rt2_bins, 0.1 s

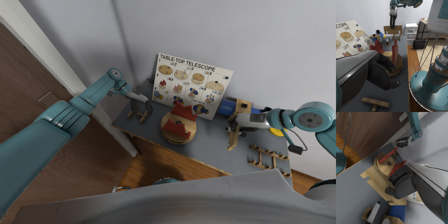R 315 -327 191, 15 -10 -98, 51 86 -1, 6, tips 15 35 124, 24 57 125, 6 57 126. L 459 77 142, -58 0 -82, 0 100 0, 30, tips 15 -24 124, 24 -69 125, 6 -69 125. Base. Camera 129 -9 655, 55 -7 -83, -13 -99 0

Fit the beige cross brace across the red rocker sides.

0 138 145 130 128 128 127 255 128 128 128 128 128 128 128 128 128 128 128 128 128 128 128 174 128 128 128 128 128 128 128 128 128 128 128 128
